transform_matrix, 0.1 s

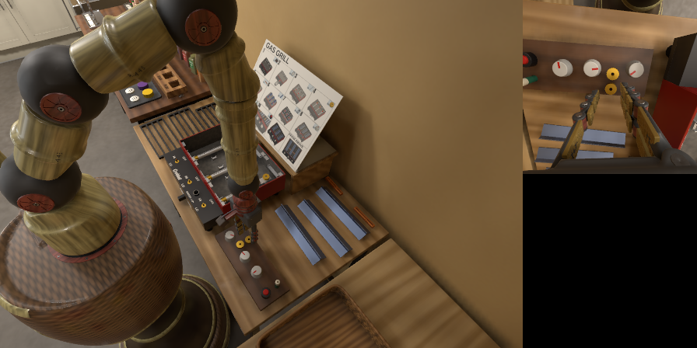R 369 -201 78, 1 0 -100, 10 99 0, 40. Base. Camera 79 -542 946, 45 43 -78, 69 -72 0
matrix: -0.995 0.100 0.006 0.369 0.100 0.995 -0.005 -0.201 -0.006 -0.004 -1.000 0.078; gripper: 0.040
base: 0.000 0.000 0.000

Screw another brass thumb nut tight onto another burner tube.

matrix: -0.995 0.100 0.007 0.370 0.100 0.995 -0.001 -0.201 -0.007 0.000 -1.000 0.078
